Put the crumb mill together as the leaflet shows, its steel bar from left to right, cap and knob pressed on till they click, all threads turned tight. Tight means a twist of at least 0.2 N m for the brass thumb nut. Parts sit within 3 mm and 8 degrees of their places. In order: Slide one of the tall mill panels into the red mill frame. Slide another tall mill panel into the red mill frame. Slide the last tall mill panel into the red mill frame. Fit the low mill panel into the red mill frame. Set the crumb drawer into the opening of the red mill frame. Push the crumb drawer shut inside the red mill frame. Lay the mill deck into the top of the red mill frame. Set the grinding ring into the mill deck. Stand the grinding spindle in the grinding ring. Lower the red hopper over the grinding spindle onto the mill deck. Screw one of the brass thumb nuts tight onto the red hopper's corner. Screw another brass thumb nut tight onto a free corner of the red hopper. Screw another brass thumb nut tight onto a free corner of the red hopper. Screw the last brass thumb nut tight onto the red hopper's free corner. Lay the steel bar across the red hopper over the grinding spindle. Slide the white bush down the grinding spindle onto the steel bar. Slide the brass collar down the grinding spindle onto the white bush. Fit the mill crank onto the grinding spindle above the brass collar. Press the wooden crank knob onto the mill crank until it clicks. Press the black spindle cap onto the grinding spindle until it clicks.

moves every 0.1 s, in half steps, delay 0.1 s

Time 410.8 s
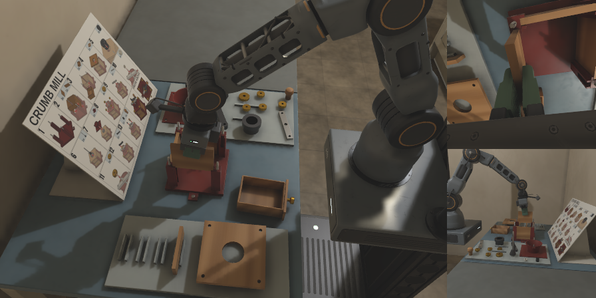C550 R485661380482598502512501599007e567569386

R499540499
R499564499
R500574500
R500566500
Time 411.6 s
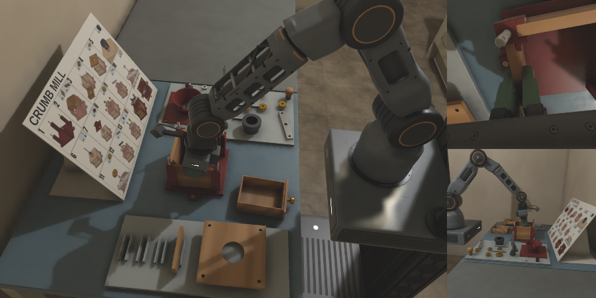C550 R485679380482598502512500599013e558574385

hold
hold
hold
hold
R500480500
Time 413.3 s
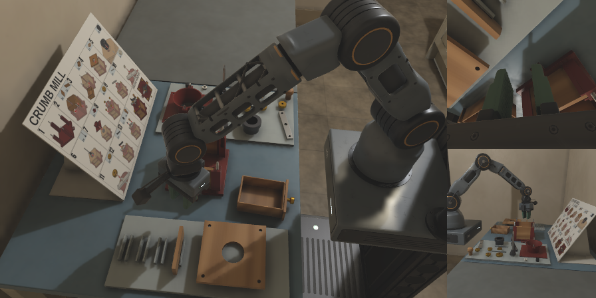C550 R480673354495600501414496552026e553580375

R491512446502430493500
R493510460500446494500
R496508474499464496500
R496504487499482499500
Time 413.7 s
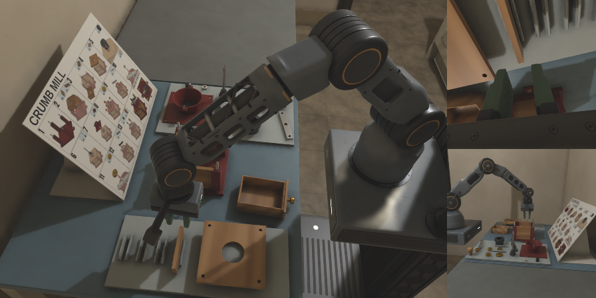C550 R479675345500600500401500513026e549584371

hold
R500498500500500500500
hold
R500502497
R498510483
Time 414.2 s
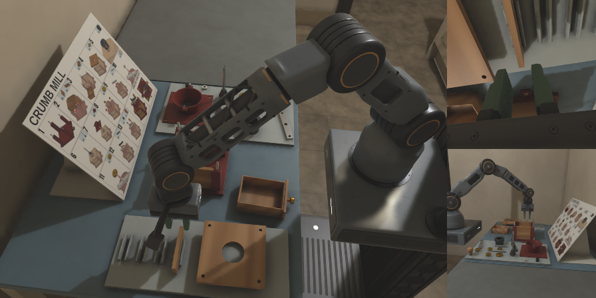C550 R479675344500600500401500510026e549585370

R497522467
R496540455
R496552455
R497552470
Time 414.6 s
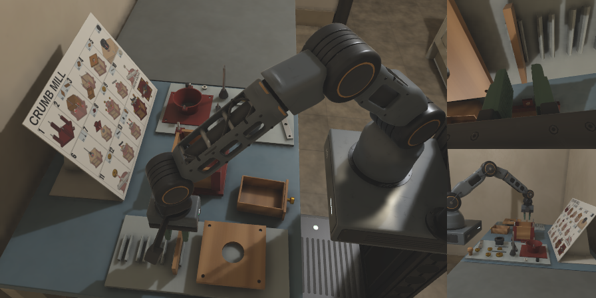C550 R478682337500600500401500510026e546591365

R499542490
R500524500
hold
hold
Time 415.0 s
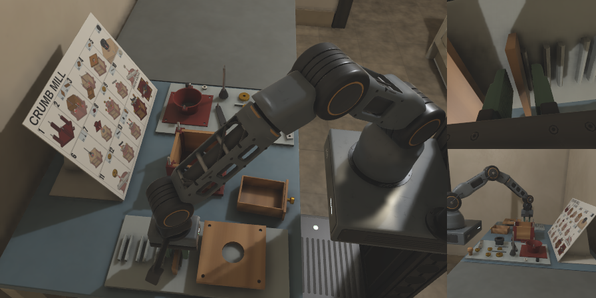C550 R478689334500600500401500510026e544594364

R500498503500500500474
hold
R500500500
hold
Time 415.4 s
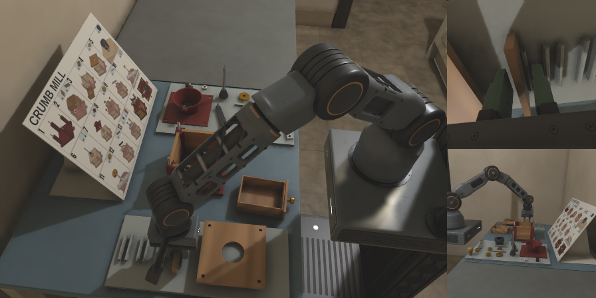C550 R478689335500600500401500510023e544594364

hold
hold
hold
hold
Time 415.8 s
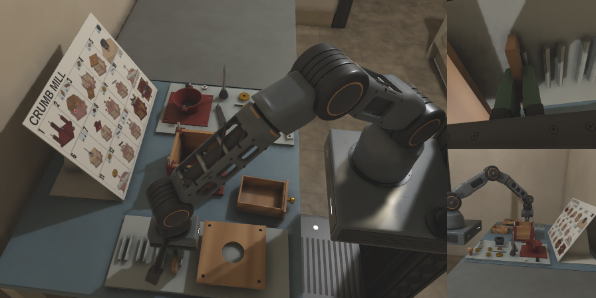C550 R478689335500600500401500510007e544594364

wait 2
R501482501
R503462506
R513444529
R524438556500500503500
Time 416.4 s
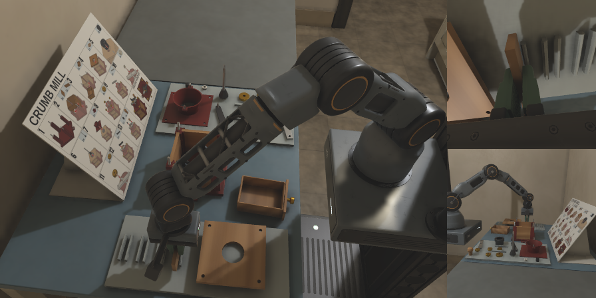C550 R479682337500600500401500510007e547589366

R532440577501500504500
R534450585501502504500
R536456587501502504500
R537456588
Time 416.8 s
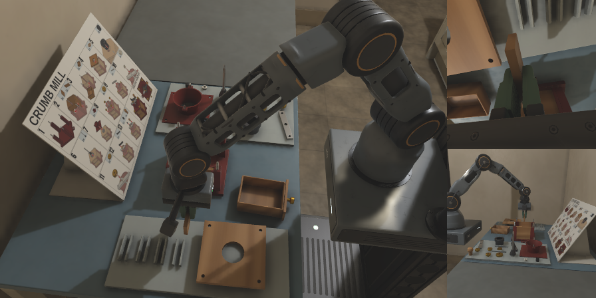C550 R487669357495600500401495512007e557576376

R538456590501500504500
R537456591501500504500
R535456589501502504500
R537460588503502503500
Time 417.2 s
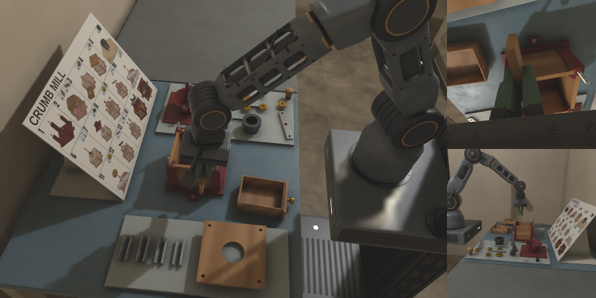C550 R494661374492600500401492512007e570567385

R534472585503500503500
R532486579501500504500
R524516559
R515542538
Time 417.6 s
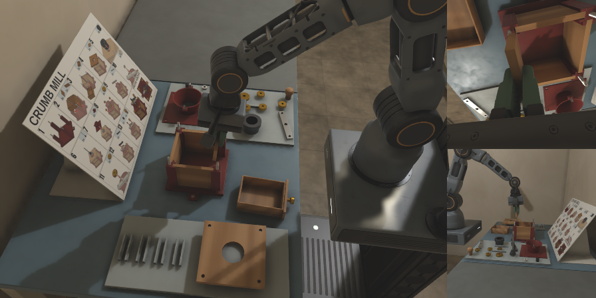C550 R501660391490599501401490512007e578564390

R506552516
R501542504
R500524500
hold
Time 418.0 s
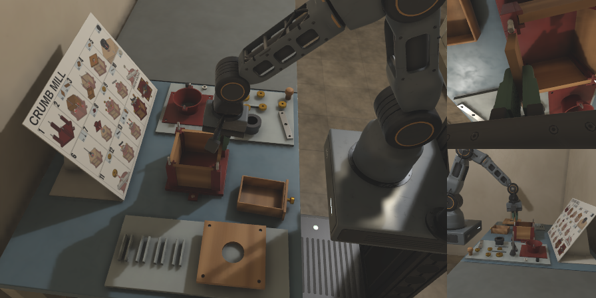C550 R501667392490599501401490512007e574566390

hold
hold
R500504500
R500510500
R503510500
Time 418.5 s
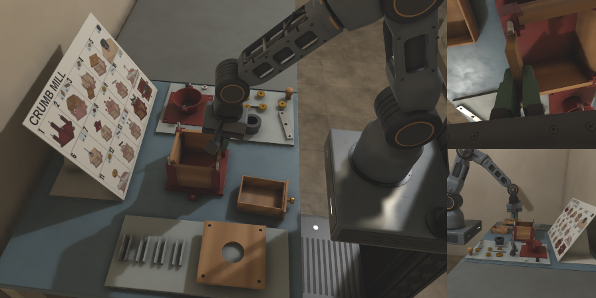C550 R501668392490599501401490512007e573566391

R506506500
R503506500499500490500
R497508500497500479500
R496506501498500483500
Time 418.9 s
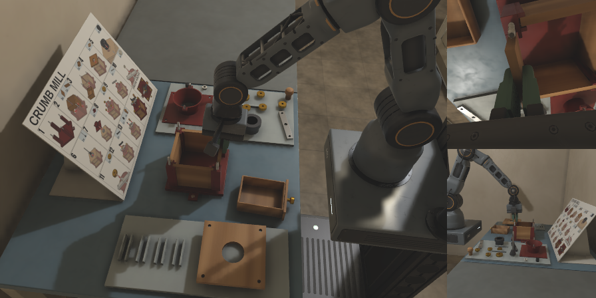C550 R501670392499600500401499512007e570567391

hold
R500498500500500500500
R500500500
R500504500
